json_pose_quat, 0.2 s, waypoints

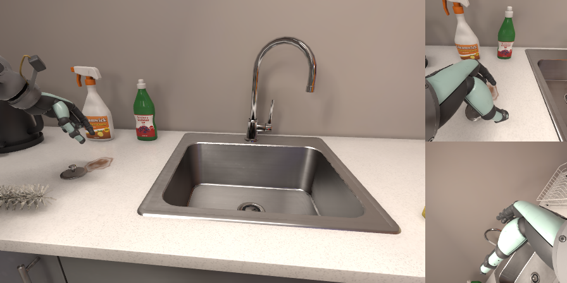R 397 -250 1374, 71 71 -3, 71 -71 -1, 96, tips 15 -12 123, 21 106 124, 4 106 125, -13 107 122. L 661 393 1034, 6 -53 -84, -95 -28 11, 42, tips 15 -8 124, 15 -86 125, 6 -44 75, -10 -40 66. Camera 139 10 1243, 92 10 -38, 11 -99 0
{"right": {"position": [0.397, -0.250, 1.374], "rotation": [0.269, -0.664, -0.272, -0.642], "gripper": 0.096, "thumb": [0.015, -0.012, 0.123], "index": [0.021, 0.106, 0.124], "middle": [0.004, 0.106, 0.125], "ring": [-0.013, 0.107, 0.122]}, "left": {"position": [0.661, 0.393, 1.034], "rotation": [0.207, 0.778, -0.564, 0.187], "gripper": 0.042, "thumb": [0.015, -0.008, 0.124], "index": [0.015, -0.086, 0.125], "middle": [0.006, -0.044, 0.075], "ring": [-0.010, -0.040, 0.066]}}

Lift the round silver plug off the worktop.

{"right": {"position": [0.397, -0.249, 1.375]}, "left": {"position": [0.663, 0.474, 1.019], "rotation": [0.114, 0.789, -0.588, 0.135], "gripper": 0.043, "thumb": [0.015, -0.007, 0.124], "index": [0.015, -0.085, 0.125], "middle": [0.006, -0.044, 0.074], "ring": [-0.011, -0.040, 0.066]}}
